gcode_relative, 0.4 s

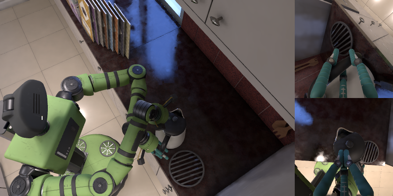R 510 201 249, 37 32 -87, 93 -15 34, 2. L 534 69 102, 70 -18 -69, -68 -42 -59, 32. Camera 507 -149 1156, -10 42 -90, 97 25 0

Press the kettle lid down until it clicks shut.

T1 G91 G1 X1.3 Y7.0 Z-25.4 A0.0 B0.0 C0.0 S0.0
T2 G91 G1 X0.0 Y0.0 Z0.0 A0.0 B0.0 C0.0 S22.9
